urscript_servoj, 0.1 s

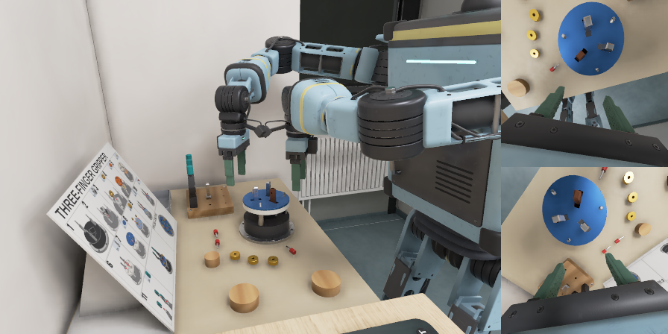R joints 112 44 -119 98 -82 70 85, 466 -264 155, 1 0 -100, 58 81 1, 75. L joints 87 -15 -89 79 -99 91 -121, 321 -171 154, -1 0 -100, -57 -82 1, 72. Torso joints 520. Base. Camera 663 553 473, -26 -91 -33, -96 29 -4
servoj([1.9460, 0.7714, -2.0824, 1.7056, -1.4225, 1.2193, 1.4849]) # right
rq_move(80) # right
servoj([1.5232, -0.2593, -1.5586, 1.3704, -1.7235, 1.5919, -2.1164]) # left
rq_move(87) # left
set_torso([0.520])
set_base([0.000, 0.000, 0.0000])

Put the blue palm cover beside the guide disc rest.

servoj([1.9257, 0.7666, -2.0878, 1.7086, -1.4395, 1.1997, 1.4885]) # right
rq_move(170) # right
servoj([1.5035, -0.2618, -1.5670, 1.3458, -1.7414, 1.5812, -2.1371]) # left
rq_move(171) # left
